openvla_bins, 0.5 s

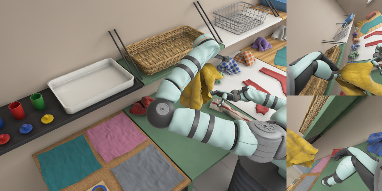R 362 31 1308, -75 54 -39, -65 -48 59, 65, tips 12 1 105, 18 78 105, 4 78 106. L 256 -142 1052, 9 57 82, -15 82 -56, 0, tips 12 -29 105, 16 -40 105, 5 -41 106. Base. Camera 1028, -4 -76 -65

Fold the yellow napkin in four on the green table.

80 145 106 98 115 166 206 128 128 128 128 128 128 128 128 128 128 125 125 128 128 128 0 128 128 128 128 128 128 128 128 128 128 128 128
